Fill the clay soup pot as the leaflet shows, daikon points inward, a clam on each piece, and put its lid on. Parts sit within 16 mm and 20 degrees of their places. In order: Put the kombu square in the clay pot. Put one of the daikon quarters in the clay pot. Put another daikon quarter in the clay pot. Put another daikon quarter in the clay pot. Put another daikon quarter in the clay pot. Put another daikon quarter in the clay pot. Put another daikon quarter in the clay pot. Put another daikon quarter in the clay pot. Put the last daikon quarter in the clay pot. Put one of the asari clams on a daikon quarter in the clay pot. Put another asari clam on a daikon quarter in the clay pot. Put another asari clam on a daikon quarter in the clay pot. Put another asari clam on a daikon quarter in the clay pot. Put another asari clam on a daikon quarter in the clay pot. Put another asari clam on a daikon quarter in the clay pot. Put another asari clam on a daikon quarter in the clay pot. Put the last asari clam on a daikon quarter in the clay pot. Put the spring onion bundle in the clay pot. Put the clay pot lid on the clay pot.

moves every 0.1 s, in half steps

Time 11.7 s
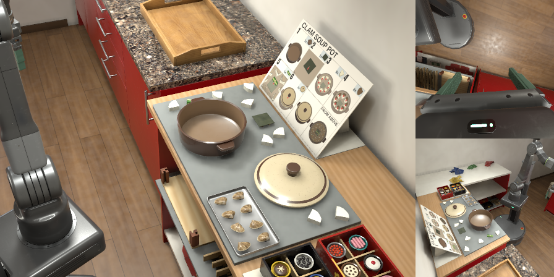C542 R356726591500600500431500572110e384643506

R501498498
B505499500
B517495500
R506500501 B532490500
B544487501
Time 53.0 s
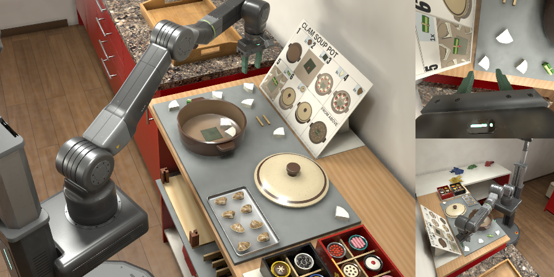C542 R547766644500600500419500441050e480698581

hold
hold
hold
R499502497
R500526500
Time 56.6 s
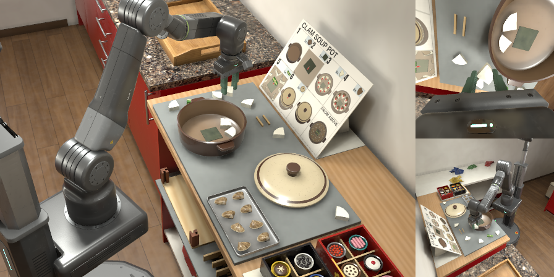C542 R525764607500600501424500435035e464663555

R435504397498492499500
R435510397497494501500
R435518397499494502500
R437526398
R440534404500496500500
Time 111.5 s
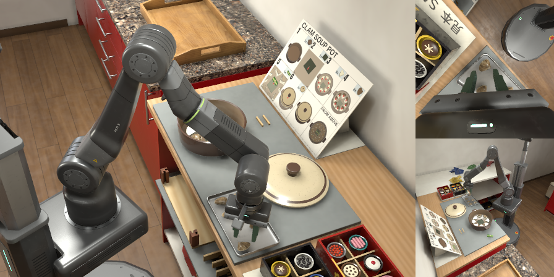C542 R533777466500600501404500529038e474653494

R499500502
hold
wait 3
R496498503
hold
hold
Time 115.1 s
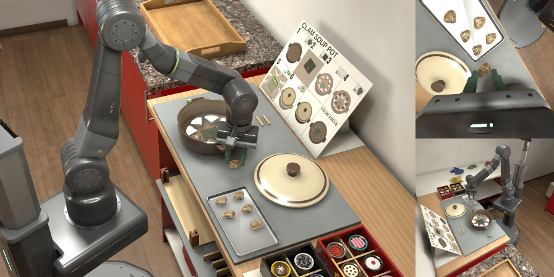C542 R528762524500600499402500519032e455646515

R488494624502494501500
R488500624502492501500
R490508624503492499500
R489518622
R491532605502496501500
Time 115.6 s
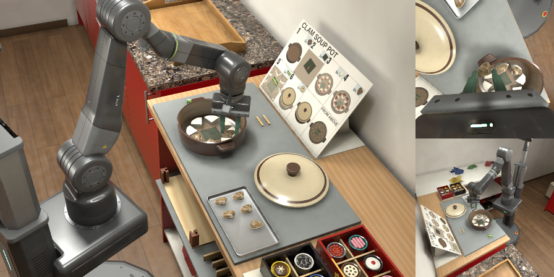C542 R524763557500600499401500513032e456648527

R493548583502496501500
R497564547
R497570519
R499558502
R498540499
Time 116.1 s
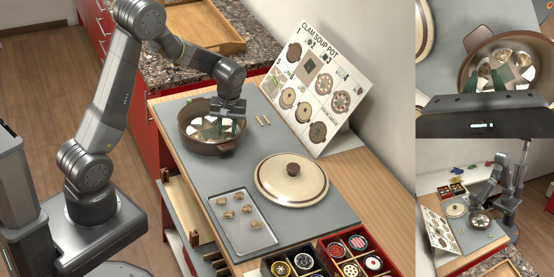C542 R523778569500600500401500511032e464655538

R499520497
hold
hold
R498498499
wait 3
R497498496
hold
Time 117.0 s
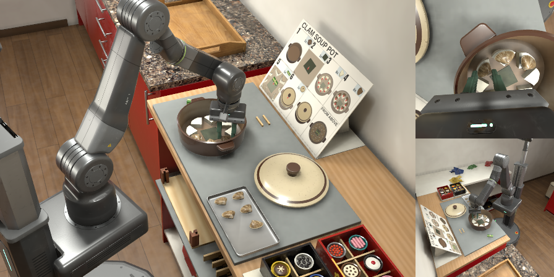C542 R523781568500600500401500511032e466656539

hold
hold
R498500499500500500507
hold
R498498499
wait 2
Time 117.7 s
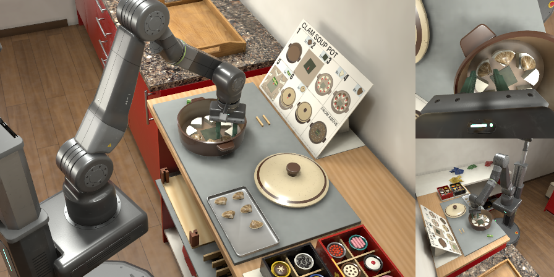C542 R523781568500600500401500512039e466656539

hold
R498466499
R500432496
R501412480500506500500
R506412461500516500500
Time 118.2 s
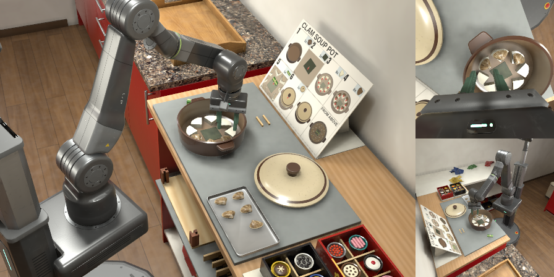C542 R524767565500600500401500515039e460651534

R512430430500524500500
R516456403500528500500
R518484386500532500500
R520500383498536499500
R520512383498538499500
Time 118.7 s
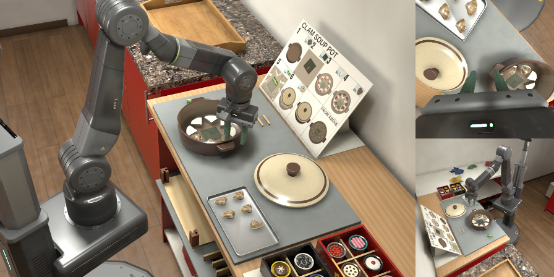C542 R529759538500600500410500543039e456647520

R520520383498538499500
R519528384499536502500
R520534387500534500500
R520536392498532499500
R516536399498528499500
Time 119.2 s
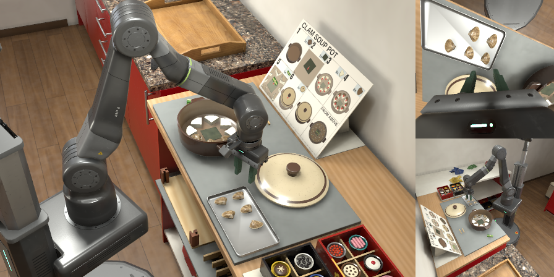C542 R535768508500600501428499569039e463648512

R512538417498520499500
R509536436498512499500
R506534465498506499500
R502530487
R498518499
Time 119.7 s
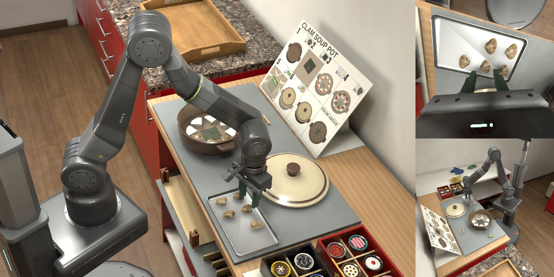C542 R537777496500600500434500575039e472652507

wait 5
R499498502
hold
hold
hold
R496520503500498500500
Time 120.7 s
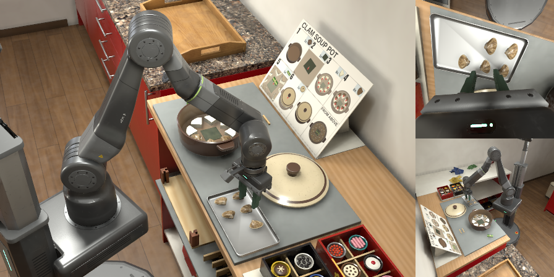C542 R537777497500600500434500575039e473652507

R496540503
R499544502500498500500
R497534501
R497518501
hold
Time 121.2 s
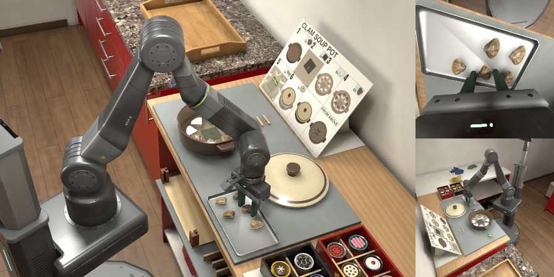C542 R537786497500600500433500574039e479656508

hold
R497496501500500500488
hold
R498498499
hold
hold
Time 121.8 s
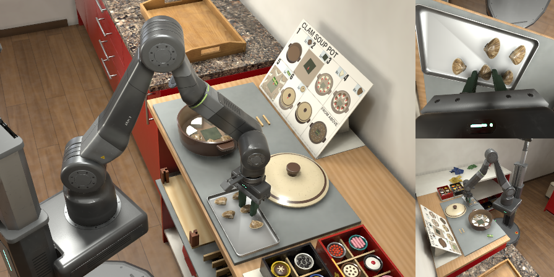C542 R537786497500600500433500574029e479656508

hold
hold
hold
R497466501
R496432505
R490414520
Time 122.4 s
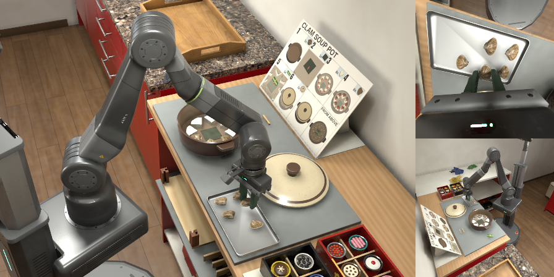C542 R537777497500600500433500574029e474653508

R482414540
R472430571
R462450595
R458472609
R457486610500498500500
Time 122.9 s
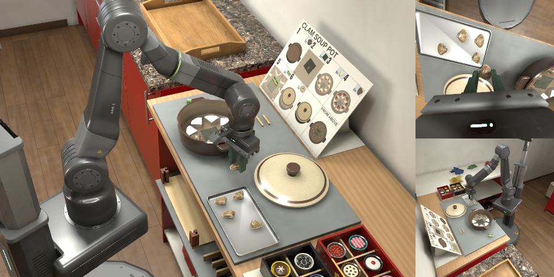C542 R528763520500600499433501574029e457646513

R456496612
R455502614
R456510612
R456514612
R456516612502498501500
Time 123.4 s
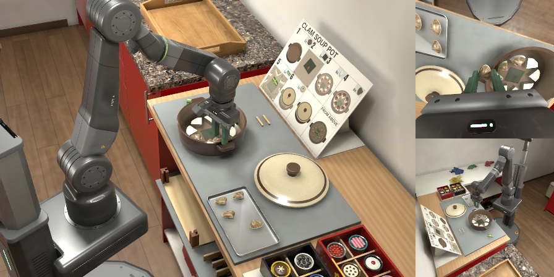C542 R516764550501600499432501574029e451646522

R456520612
R457524610
R458528609
R460532605
R462534600
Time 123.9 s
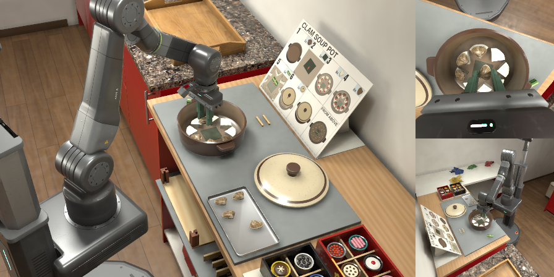C542 R505771579500600499432501573029e451649536

R468536583
R474538563
R485536535
R494532513
R500518500
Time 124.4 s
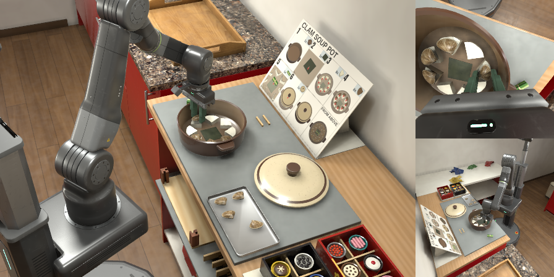C542 R500781590500600499432501573029e453654548

hold
hold
R498500499
R498500499
hold
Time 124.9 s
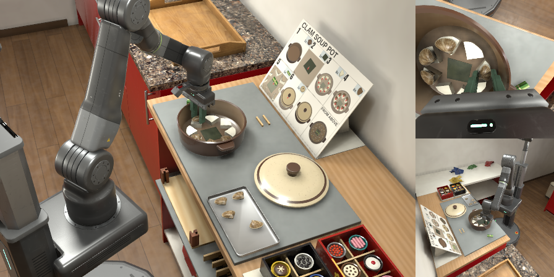C542 R500781591500600500432500573029e453655548

R500498496
hold
hold
hold
R499498497500500500507
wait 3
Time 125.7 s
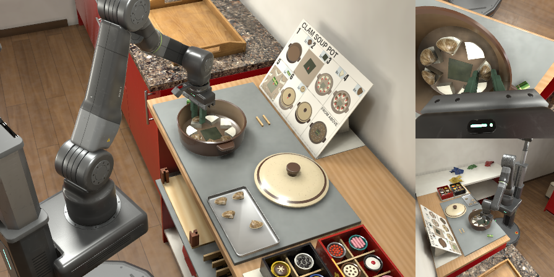C542 R501781590500600500432500573036e453655548

hold
R498500499
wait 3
R499466493
R503436481
R510430447500502500500
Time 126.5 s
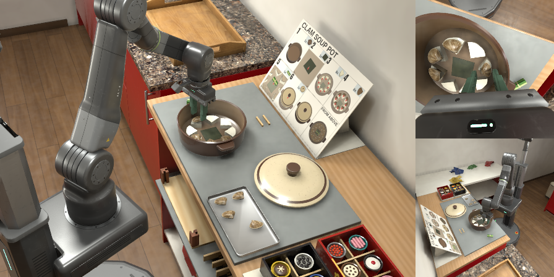C542 R501774589500600500432500573036e451652543

R518444413500506500500
R522460388500510500500
R522476377500512500500
R524488374500514500500
R526494375500514500500
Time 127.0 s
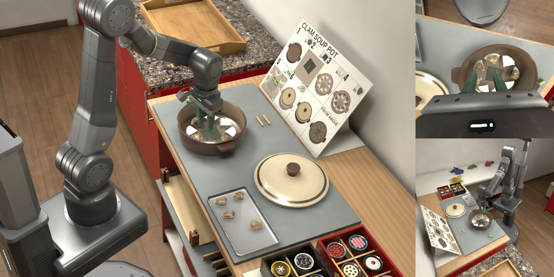C542 R507765560500600501439500579036e447645525

R526500375498514499500
R525506372498516499500
R525510372498516499500
R526514375498514499500
R525520376498514499500
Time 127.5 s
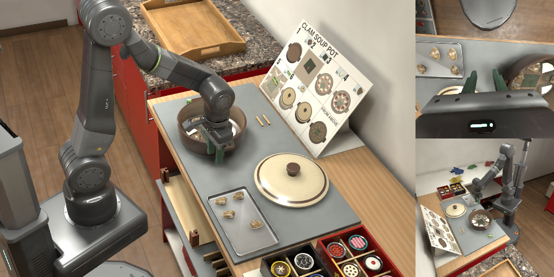C542 R514766526500600501450499587036e448644514

R524524383498512499500
R519528402498508499500
R514532427497506501500
R510534458
R503534484
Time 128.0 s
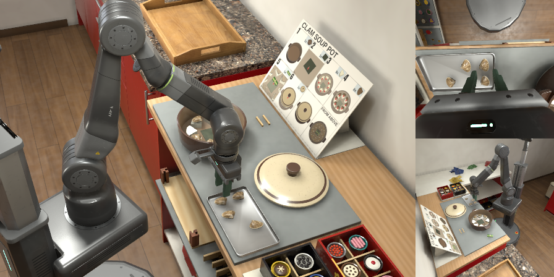C542 R519774503499600500457499590036e458646509

R499522497
hold
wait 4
R499500502
hold
hold
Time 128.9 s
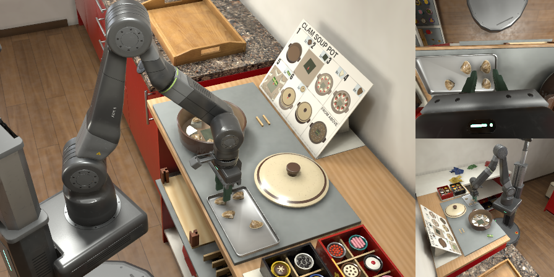C542 R519777503500600500457500590036e461647510

R497498501
hold
R497502501
R499520502500504500500
R499538502
R500542500501504498500
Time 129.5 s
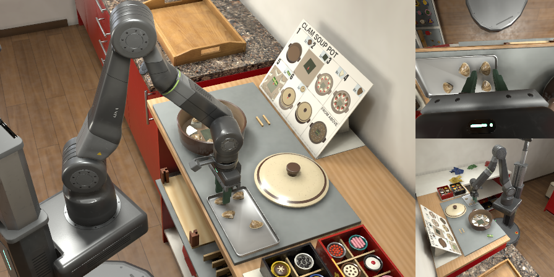C542 R519781503499600500458500591036e464649510

R498534499
R498518499500500500500
hold
hold
R497498501500500500491
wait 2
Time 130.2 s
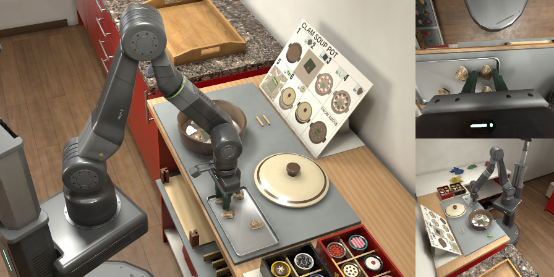C542 R519786503500600500459500591036e468650511

hold
hold
hold
hold
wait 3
R496464503500498500500
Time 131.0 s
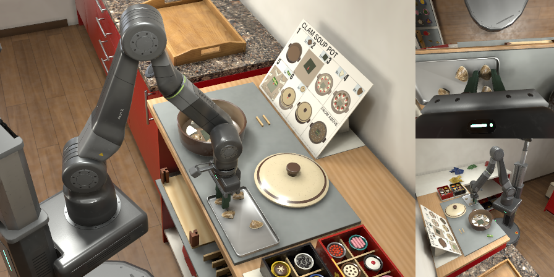C542 R519786503500600500459500591029e468650511

R496428509500492500500
R487410536501482498500
R479412565500472500500
R470428592500464500500
R465448608500458500500
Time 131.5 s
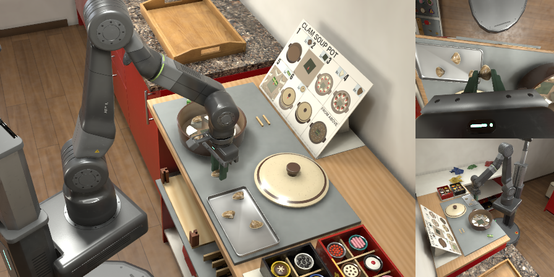C542 R515766516500600500442500581029e448644511

R461468615500454500500
R462482619500452500500
R462496622502450501500
R462506622502450501500
R463516620502452501500
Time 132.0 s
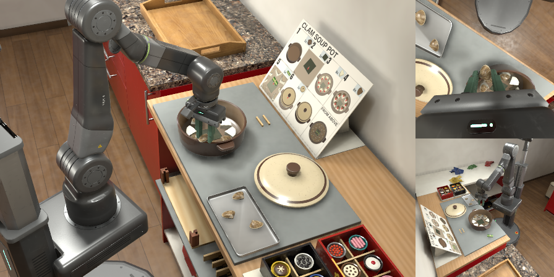C542 R505761548500600499412501548029e441643517

R462524619502454501500
R464536614502458501500
R467548604502464501500
R475558579502472501500
R483562552500480500500
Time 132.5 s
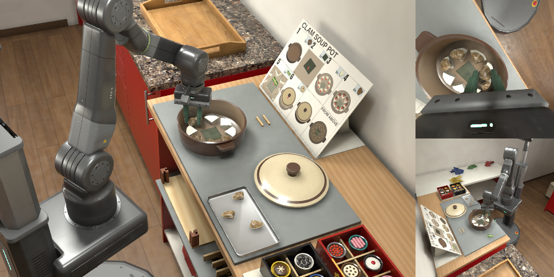C542 R496772575500600500401500514029e446647534

R492556525500490500500
R496542507502496501500
R498522499
hold
hold
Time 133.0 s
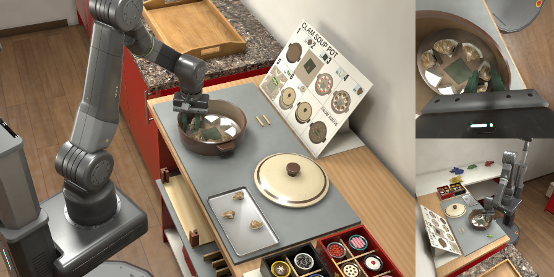C542 R495781579500600500400500509029e450651541

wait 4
R499500497
hold
hold
R501498498
R501498498500500500507
hold
hold
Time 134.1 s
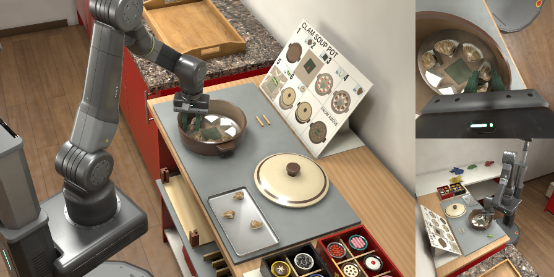C542 R495781579500600500400500509029e450651541

hold
hold
hold
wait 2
R500470496
R503442488
